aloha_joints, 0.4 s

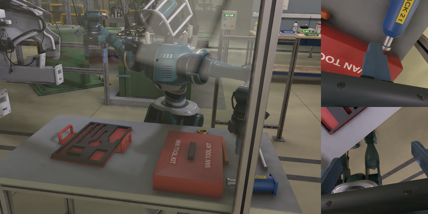R joints 150 50 -118 110 -49 99 -126, 350 -226 343, 0 0 -100, 0 -100 0, 110. L joints 110 74 -111 67 -84 90 -60, 443 582 135, 0 0 -100, 79 61 0, 0. Torso joints 387. Base. Camera 1338 846 641, -77 -52 -36, -57 82 2
[1.917, 1.292, -1.942, 1.174, -1.471, 1.577, -1.048, 0.00, 2.626, 0.873, -2.053, 1.921, -0.855, 1.720, -2.204, 1.00, 0.387, 0.000, 0.000, 0.000]

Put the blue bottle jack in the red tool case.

[1.865, 1.247, -1.935, 0.988, -1.448, 1.556, -1.234, 0.35, 2.626, 0.873, -2.053, 1.920, -0.855, 1.720, -2.204, 1.00, 0.387, 0.000, 0.000, 0.000]
